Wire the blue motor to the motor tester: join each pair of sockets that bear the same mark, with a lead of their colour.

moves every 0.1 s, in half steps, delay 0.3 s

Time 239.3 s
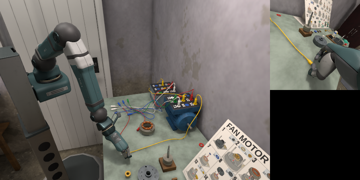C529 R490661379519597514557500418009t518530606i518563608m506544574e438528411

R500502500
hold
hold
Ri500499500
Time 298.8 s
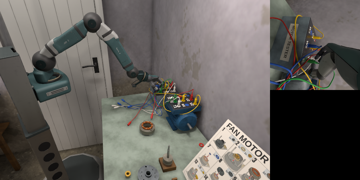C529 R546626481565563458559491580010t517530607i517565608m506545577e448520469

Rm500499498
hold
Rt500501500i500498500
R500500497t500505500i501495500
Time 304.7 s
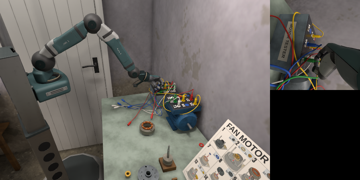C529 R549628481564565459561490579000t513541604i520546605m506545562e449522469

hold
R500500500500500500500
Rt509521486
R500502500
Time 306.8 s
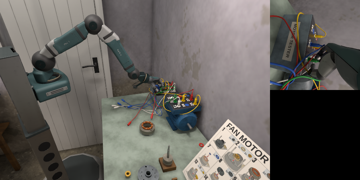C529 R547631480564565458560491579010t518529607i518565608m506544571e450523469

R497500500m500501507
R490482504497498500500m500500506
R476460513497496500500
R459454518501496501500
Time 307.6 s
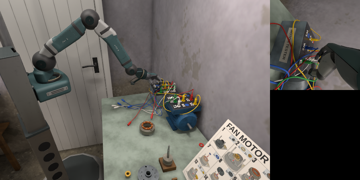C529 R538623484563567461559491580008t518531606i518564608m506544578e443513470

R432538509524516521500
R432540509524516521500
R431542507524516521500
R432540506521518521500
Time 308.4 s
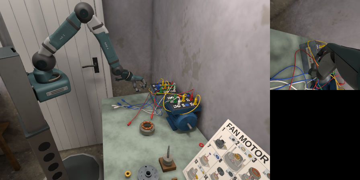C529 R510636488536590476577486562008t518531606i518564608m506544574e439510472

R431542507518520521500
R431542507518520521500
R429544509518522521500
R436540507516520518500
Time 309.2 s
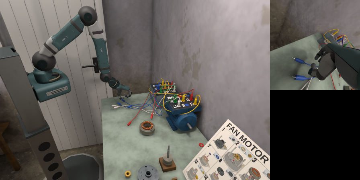C529 R478655492502600499595498532008t518531606i518564608m506544574e443515477

R500500500
hold
R501504507500498500500
R504512518500496500500
R506522525500494500500
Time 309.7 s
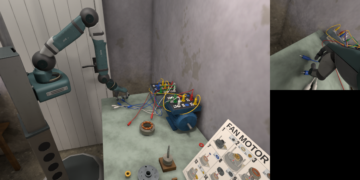C529 R476656493500600500595500530008t518531606i518564608m506544574e443516478

R507532527500494500500
R503532520
R501524510500498500500
R500514503
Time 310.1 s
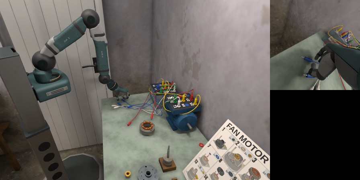C529 R478661497500600500594500534008t518531606i518564608m506544574e445520481

hold
hold
Rt500503500i500497500
Rt500502499i500498499m500500499
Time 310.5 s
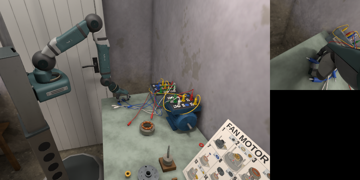C529 R478664498500600500594500535008t518531606i518563607m506544574e447523483

R500500500t500504498i500496498m500500497
Rt501504498i501496498m500500497
Rt500504499m500500497
R500500500504506501500i500498500m500500497
R500500500508514503500i500498500m500500497
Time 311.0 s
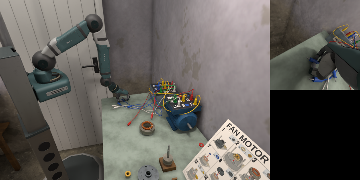C529 R478664498500600500594500535003t518534605i518560606m506544572e447523483

R501502499516522504500t500503499i500497499m500500497
R501502499518526504500m500500497
R499502499521528504500i500496499m500500497
R499502499521528504500i500497499m500500497
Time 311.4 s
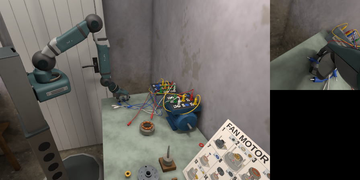C529 R478664499499600507597500526001t518536605i518559607m506544568e447524482

R499502499523528503500t500502500
R499502499523528500500t500501500i500498500m500501499
R499502499524528499500i500499500m500501501
R499504499524528499500t501500500m500500502
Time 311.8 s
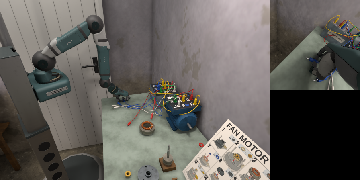C529 R478664499499598520600500508001t518536605i518559607m506544565e448526482

R499504499524526499500m500500503
R499504499524524496500t500499501i500499500m500499504
R499504499521520496500
R499504499514514497500i500500501m500500503
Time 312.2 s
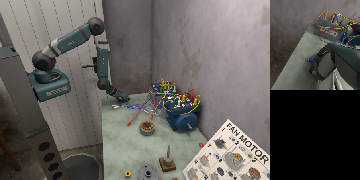C529 R478664500506592539599500485002t518535605i518560607m506544566e450529482

R499504499507508499500
Rm500500502
R500504500500500500500m500500502
hold
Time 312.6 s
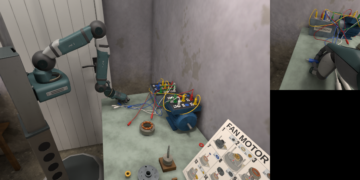C529 R478664500513587548597500474002t518535606i518560607m506544570e452532482

Rt500501500i500499499
Rt501505498i501496497
Rt501509496i501492496m500500497
Rt501512494i502489494
Ri502490495m500500497
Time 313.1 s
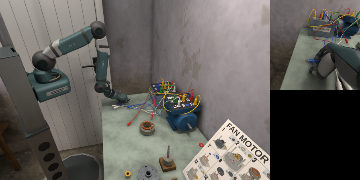C529 R478664500513586548596500474002t518535606i518559607m506544572e452532482

Rm500500497
Rm500500497
Rm500500497
Rm500500497
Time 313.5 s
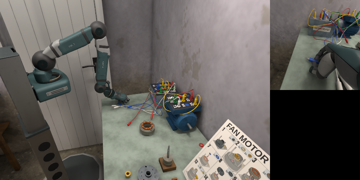C529 R478664500513586548596500474000t518536605i519558606m507544568e452533482

hold
hold
Rm500501499
hold
hold
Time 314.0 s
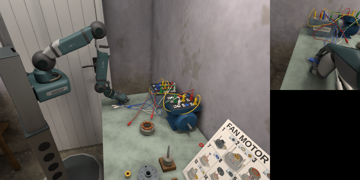C529 R478664500513586548596500474000t519536605i519558606m507545563e452533482

R501482501499498499500t501514492i502487493
R504462501496494496500t501515492
R510454501487486490500t501515491i502486492
R514458503480478486500
R517468506477476483500
R517476506476476482500
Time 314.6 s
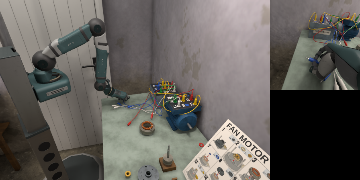C529 R479658500514588545598496479000t518537606i520558606m507545563e449526481

R520478506476476482500
R523478506476476482500
R527478507476476482500
R528478506476478482500
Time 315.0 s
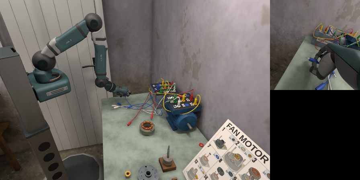C529 R483651500519593531598479501000t518537606i519558606m507545563e446522480

R528478506476478482500
R531476506474478480500
R535474507474478480500
R535474507474480480500
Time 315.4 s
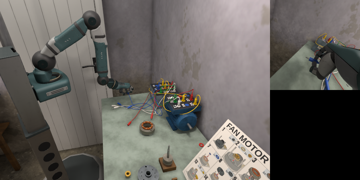C529 R489647501527594519593469519000t518537606i519558606m507545563e444519480

R535476507473480482500
R538474507473480482500
R541474507474482480500
R541474507473482479500
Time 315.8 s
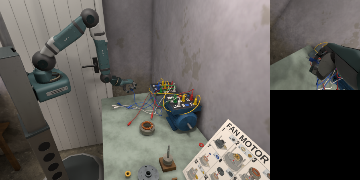C529 R498641502540592503582462543000t518537606i519558606m507545563e443516480

R544474507472482480500
R544474507472484480500
R544474507472484480500
R547474507472484480500
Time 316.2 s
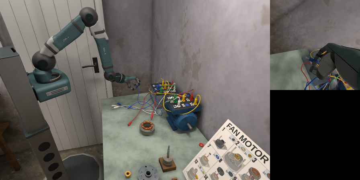C529 R507636503552585493571462559000t518537606i519558606m507545563e442515480

R550472507472486480500
R550472507470486479500
R550474507470486479500
R552476507470488479500
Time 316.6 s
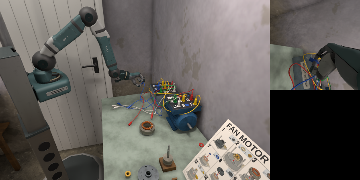C529 R517630504565574482558466574000t518537606i519558606m507545563e441515480

R555480507470488479500
R555484507470488479500
R555490507470490479500
R555494507472490480500
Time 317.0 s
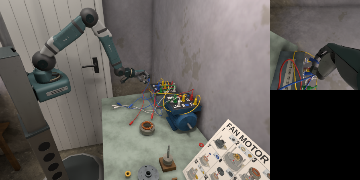C529 R529624505577558474546476586000t518537606i519558606m507545563e443517480

R545498506476492485500t502516491i502486493
R533498504483494489500
R516498501490498493500
Ri503485491
